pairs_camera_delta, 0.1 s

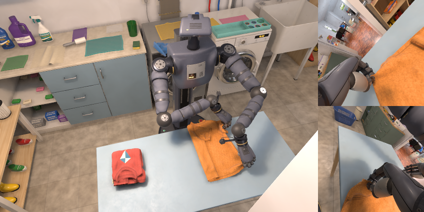R 429 117 1434, 6 66 75, 88 31 -35, 0, tips 17 45 121, 20 59 126, 4 55 124, -13 52 122, -27 54 109. L 491 329 1254, 27 60 75, -22 -72 65, 0, tips 16 -47 121, 20 -61 126, 3 -55 124, -13 -53 122, -28 -55 110. Base. Camera 1237, -6 -66 -75

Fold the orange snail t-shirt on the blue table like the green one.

R: position x=-17 y=-3 z=-7 rotation rx=+0.0 ry=-0.2 rz=-0.1 thumb thumb_x=+2 thumb_y=+21 thumb_z=-10 index index_x=+0 index_y=-18 index_z=-7 middle middle_x=+1 middle_y=-6 middle_z=-3 ring ring_x=+0 ring_y=+0 ring_z=+0 little little_x=+0 little_y=+0 little_z=+0 | L: position x=-3 y=-3 z=-6 rotation rx=+1.2 ry=+2.8 rz=-2.6 thumb thumb_x=+3 thumb_y=-19 thumb_z=-10 index index_x=+0 index_y=+17 index_z=-7 middle middle_x=+1 middle_y=+6 middle_z=-3 ring ring_x=+0 ring_y=+0 ring_z=+0 little little_x=+0 little_y=-1 little_z=+0 | base forward=+0 left=+0 turn_left=+0.0
